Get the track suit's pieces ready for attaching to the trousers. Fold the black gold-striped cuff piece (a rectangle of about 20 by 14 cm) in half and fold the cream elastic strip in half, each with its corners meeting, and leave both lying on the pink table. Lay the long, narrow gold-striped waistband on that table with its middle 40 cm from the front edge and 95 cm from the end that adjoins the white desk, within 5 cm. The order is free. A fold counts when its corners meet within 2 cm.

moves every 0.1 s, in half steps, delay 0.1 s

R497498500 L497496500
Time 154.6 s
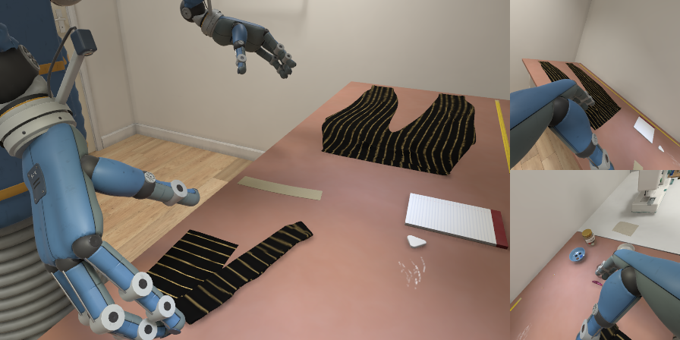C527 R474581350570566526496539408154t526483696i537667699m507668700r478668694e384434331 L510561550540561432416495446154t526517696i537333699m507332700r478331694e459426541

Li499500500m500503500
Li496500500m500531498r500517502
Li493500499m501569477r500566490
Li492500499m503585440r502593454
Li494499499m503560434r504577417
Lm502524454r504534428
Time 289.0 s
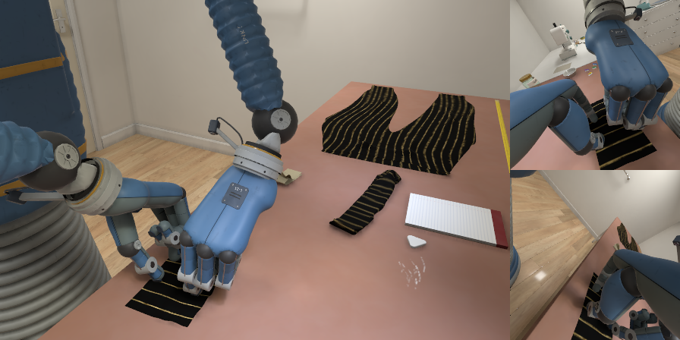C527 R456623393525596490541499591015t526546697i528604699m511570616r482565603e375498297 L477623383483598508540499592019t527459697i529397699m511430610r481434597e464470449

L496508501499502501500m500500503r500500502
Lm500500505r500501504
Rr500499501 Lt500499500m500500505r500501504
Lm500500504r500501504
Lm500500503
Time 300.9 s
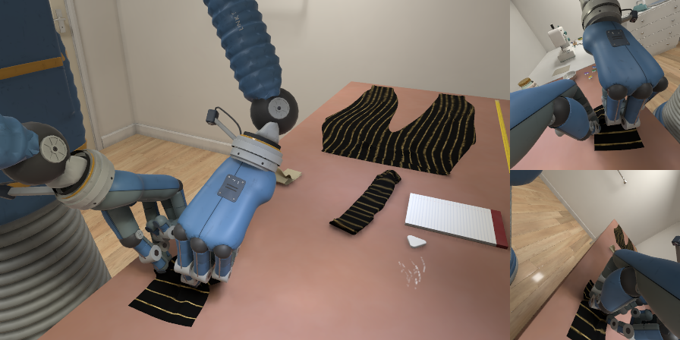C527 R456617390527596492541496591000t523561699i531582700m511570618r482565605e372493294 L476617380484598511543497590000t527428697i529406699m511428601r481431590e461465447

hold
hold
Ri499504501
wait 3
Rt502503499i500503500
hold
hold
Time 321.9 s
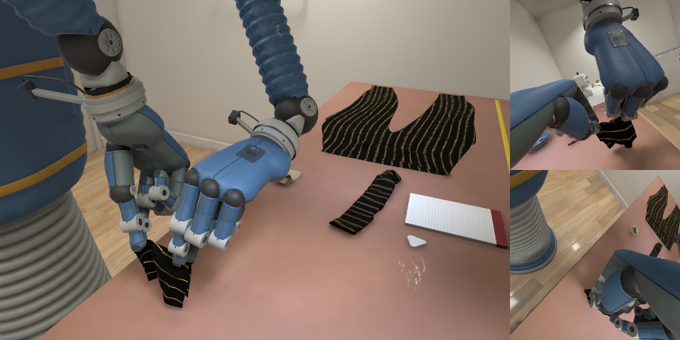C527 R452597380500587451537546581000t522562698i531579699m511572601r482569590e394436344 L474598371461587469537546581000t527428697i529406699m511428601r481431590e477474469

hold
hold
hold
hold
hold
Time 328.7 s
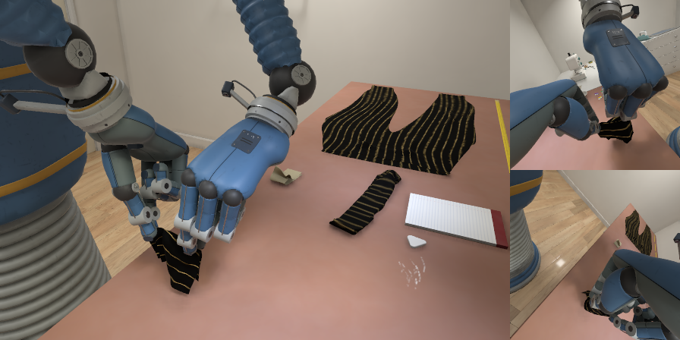C527 R454596387510595472540522589000t522562698i531579699m511572601r482569590e388438331 L477597378471595491540520589000t527428697i529406699m511428601r481431590e468458460

R510496540545500480500 L517496539548502478500
R513498540545500480500 L516500537548502478500
R511502539543500479500 L514502533543502479500
R510506529539502480500 L508508523536502483500
R506508516533502483500 L502514511527502485500
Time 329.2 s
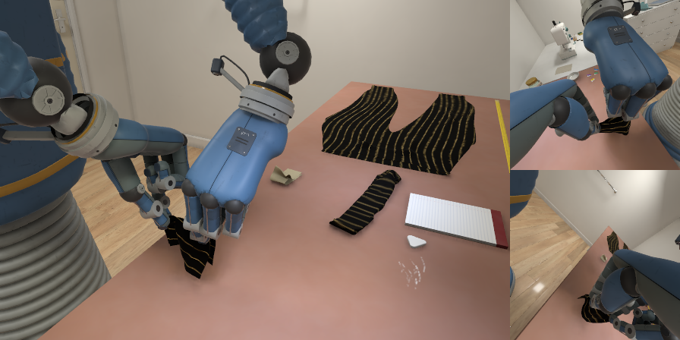C527 R458596396523597502540489591000t522562698i531579699m511572601r482569590e379458308 L481597387485596523541485590000t527428697i530406699m511428601r481431590e453451445

R498514507526502487500 L498520504520502489500e475532458
R494520500519502491500 L493524498e494534476
R490522495513502493500 L492524497509500495500e508534488
R489522497 L489524497e512532495
R487520501506500497500 L490522498t500504502i500497502m499502518r500504517e512532495
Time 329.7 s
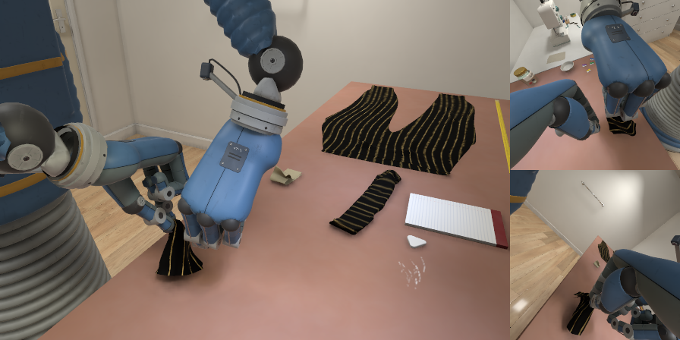C527 R459598396529594515540474588000t522562698i531579699m511572601r482569590e366486290 L481601387490594534540473587000t527426696i530408698m511428601r481431590e447453437

R490514501 L492514500501500499500i500499502e510528496
R493506504503500497500 Lt500506501i500501501r500502513e507522496
Li500505500
Li500506500m500500501
Li500505500
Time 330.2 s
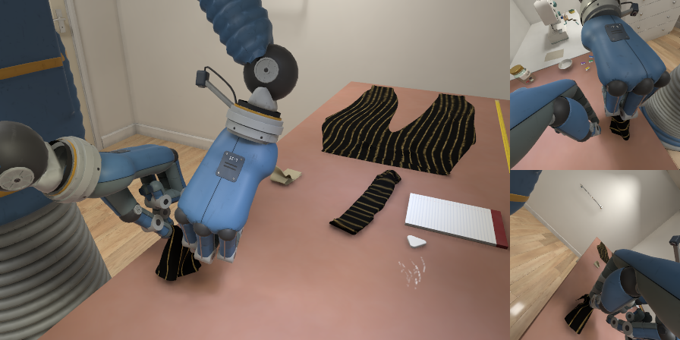C527 R458601396531593518539471587000t522562698i531579699m511572601r482569590e361495287 L480604387491593535540471587000t526433698i530408700m510430619r481435607e447455436

R497496506 Li501506500
Lt501496499i501505498r500500499
Lt502489497i502511496m501500495r500500496
Lt501491497i501509497m501501495r500500495
Lt500497499i500503499m500501495r500500495
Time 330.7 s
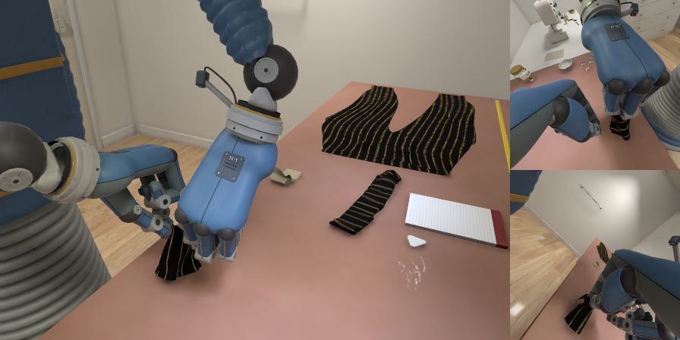C527 R458601396531593518539470587000t522562698i531579699m511572601r482569590e361495287 L480604387491593535540471587000t526433698i530413700m511430617r481435604e447455437

Lt500498499m500500495r500500495
Li500502499m500500495r500499495
Lm500499496
R498496507497500500500 L500496503t500501500i500500499m500500499r500499499
R497492508496500498500 L500496503499500501500t500512501i499490501m500500503r500501504
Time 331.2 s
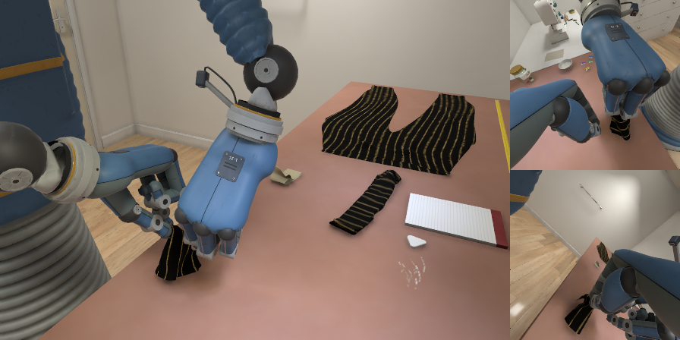C527 R458601396531593518539470587000t522562698i531579699m511572601r482569590e361495287 L480604387491593535540471587000t526434698i530412700m511430609r481434597e447455437

R492482518493496495500e539436524 L501496501496500504500t502517500i498481501m500500509r500501508
R488476522489496494500 L503496503495500507500t501525500i498481501r500501509
R491472511483498494500e574348565 L504496502494502508500t500519499i498484499m500501505
R491470503476500492500e580326589 L506496500491502511500t499512500m500500503
R493468495472500490500e574328606 L507496499490502512500
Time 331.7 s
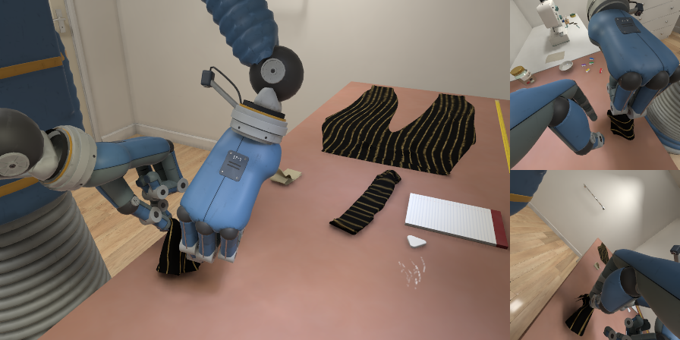C527 R457598398534593514537473589000t522562698i531579699m511572601r482569590e369479293 L480604387488594533541474587025t527461698i528390700m511431619r481435607e449456438

R489466497469498490500e569332621 L509494497488502517500t500501500
R489464500468498489500e563342633 L510494496487502518500
R487464501469498488500t506520494e553362634 L511494498485502519500
R487466504471496486500e545384630 L511494498485502519500
R487468504472496485500t504503500i499505501m500500501r500500501e538400626 L511496498485502519500
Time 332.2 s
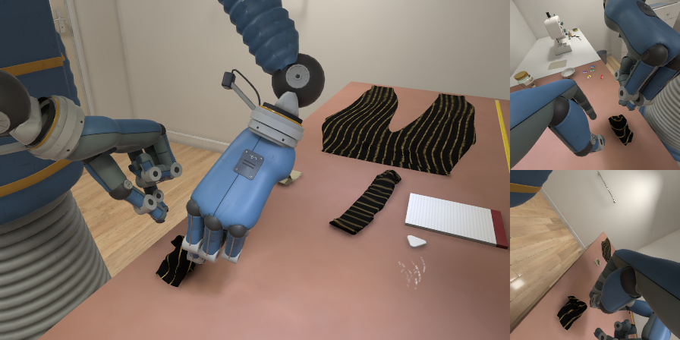C527 R456592396542591499535485592000t522562698i531579699m511572601r482569590e381448314 L482603385479594526545485588028t527463698i527387700m511430620r481435607e457461443

R486470505474496486500t505503500m500499508r500498507 L510496499487500518500
R487472507475496485500m500498512r500497511 L509496497488500514500
R487476507478496488500m500499512r500497511 L507496499490500512500
R488480505482496489500t504504499m500500508r500499508 L504496499493500510500
R490484504485498492500i500504501m500500505r500499505
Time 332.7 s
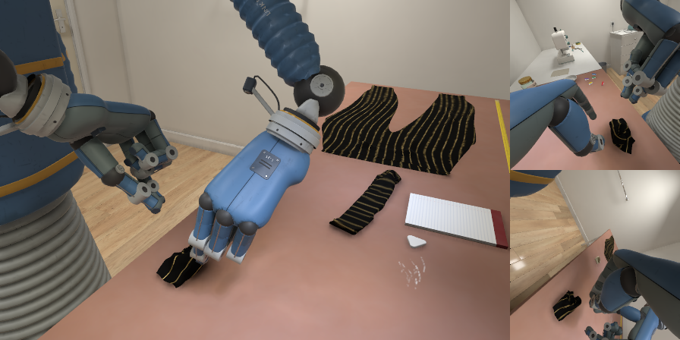C527 R454587396551585486532496595000t522561699i531581700m511570614r482565602e386430337 L483603384469593519547497588028t527463698i527387700m511430620r481435607e463469448

Rm500500503 L500498500496500504500
Ri500505501m499500502r500500502 L497498500499500501500
hold
Rt503503499m500500501 L497496500
hold
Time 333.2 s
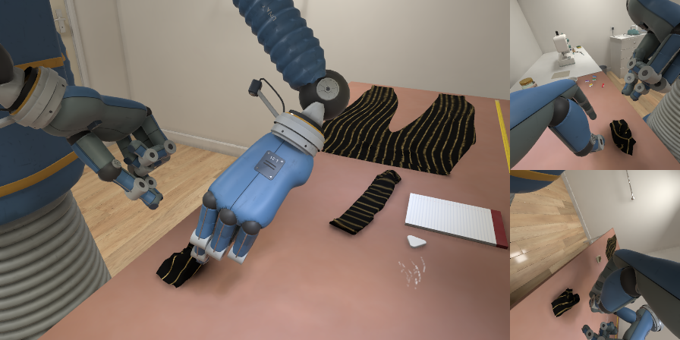C527 R454585395553583482532500595000t523561699i532581700m510570619r482565606e387425346 L484603384467593518547500588028t527463698i527387700m511430620r481435607e465472450

Rt503503499 L499496501
Rt503503499i499506501
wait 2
Ri500506501 L498496504
R498496504
hold
Rt503503499
Rr500500499
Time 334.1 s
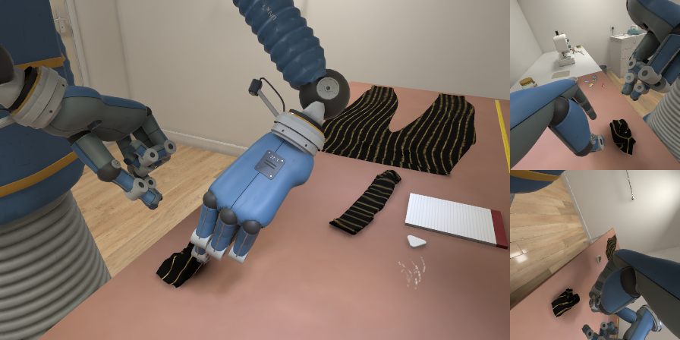C527 R454585396553583482532500595000t523561698i532581700m511570619r482565606e387425346 L484603384467593518547500588028t527463698i527387700m511430620r481435607e465472450

Rm500500499
hold
Rr500500499
Rm500500499
Rr500500499
Rm500500499
Rm500500499r500500499
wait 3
Rt502503499
Ri500507501
Ri500507501
Ri500506501m500500499
Rt502503499r500500499
Rm500500498
Rr500500498
Rm500500498
Rt502504499m500500498r500501498
Ri500506501m500500498r500501498
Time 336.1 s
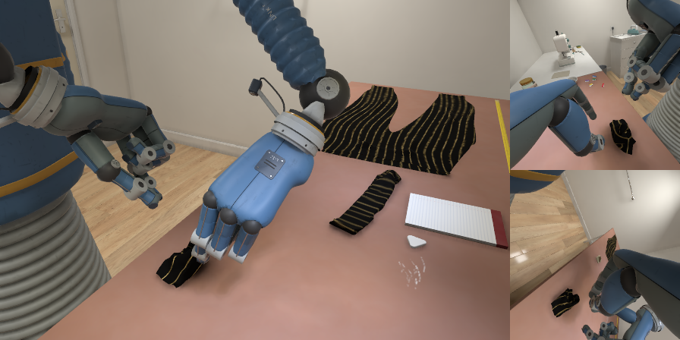C527 R454585396553583482532500595000t523560698i533580700m511570614r482565601e387425346 L484603384467593518547500588028t527463698i527387700m511430620r481435607e465472450

Ri500506501
Rm500500499
Rt502503499i499506501
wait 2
Rt502504499i500506501m500500499r500500499
R497498500501500501500t502503499i500507501 L497496503500498500500t500496500i500503500
R497500497506504503500t502498499i499512501m500500502r500499501 L500496508497494500500
R497502494511510506500t502490500i499517503m500500506r500499505 L504494516496486498500i500503500
R497504491519518512500t501487500i497518500m500500508r500499507 L510494529493478498500t500497500i500504500m500500499r500500499
R496506490525524515500t501491501 L516494537492468497500t500502500i500499500r501500500
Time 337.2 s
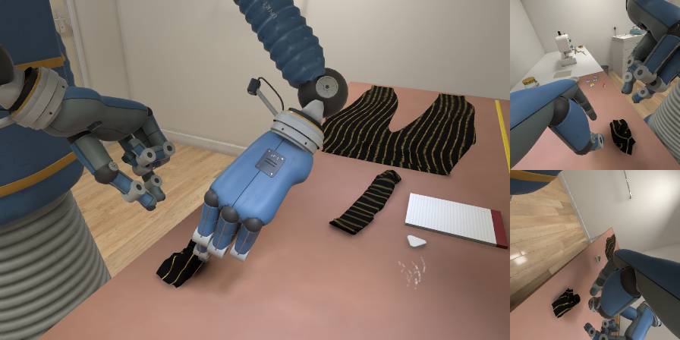C527 R454586395551584483534498594001t525555697i532593702m511570616r482565603e387426344 L484603385467593516544501590023t527459697i528390700m511430620r481435607e466470451

R495508486530528518500i498505499 L519494547490462498500t500497499i500504499r500500499e535462576
R494510484535530520500t501500500i499500499 L521492552489456497500t500501500i500499500r500500501
R494512481536532521500t500501500 L521492555487456498500t500497500i500503500r500500499
R495510480536532521500t500502500 L519492553487454498500t500491498i501509498m500500496r500500496
R495510480536532521500 L516492553487454498500t501484497i502517496m500501495r500500495
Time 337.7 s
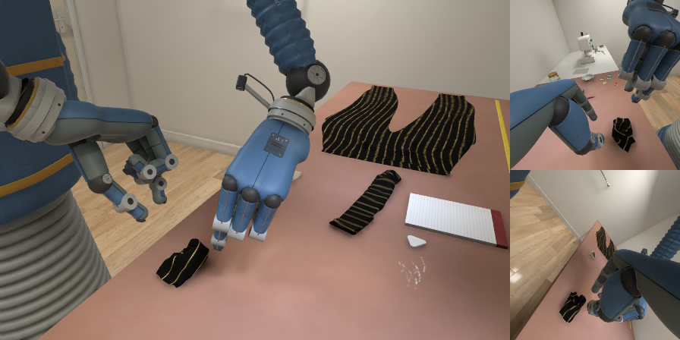C527 R452588393537592493552486584010t525549697i530600700m511570620r482565606e383433328 L488602392466594501520506598020t527457697i528392700m511430619r482435606e471460464

R495512480536534521500t501501500i499501500 L512494551487454498500t499503501i499496501m499500502r500500502
R495512480536534521500 L509494548487454498500m499500504r500500504e538492623
R496514481537534520500t500501500 L505498544489456497500t499511502e537504632
R496514481537534520500t500501500 L501498540489456497500
R499514482535532520500 L497500532492458497500i500499500
